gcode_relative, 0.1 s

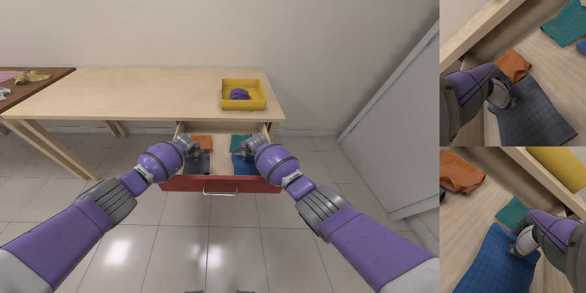R 639 -123 686, -7 0 -100, 100 -1 -7, 11, tips 15 34 124, 21 60 126, 4 59 126, -13 59 121. L 638 117 685, -6 0 -100, -100 0 6, 11, tips 15 -33 125, 21 -60 126, 4 -59 125, -13 -58 121. Base. Head 0 48. Camera 172 0 1291, 67 0 -74, 0 -100 0

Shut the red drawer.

T1 G91 G1 X2.7 Y-0.1 Z1.1 A0.0 B-3.0 C0.0 S17.9
T1 M100 (thumb) 0.0 -1.6 0.4
T1 M100 (index) 0.1 1.9 0.1
T1 M100 (middle) 0.0 2.1 0.1
T1 M100 (ring) 0.0 2.1 0.0
T2 G91 G1 X2.7 Y0.1 Z1.0 A0.1 B-3.0 C0.0 S18.3
T2 M100 (thumb) -0.1 1.2 0.4
T2 M100 (index) 0.0 -1.0 0.0
T2 M100 (middle) 0.0 -1.5 0.0
T2 M100 (ring) 0.0 -1.6 0.0
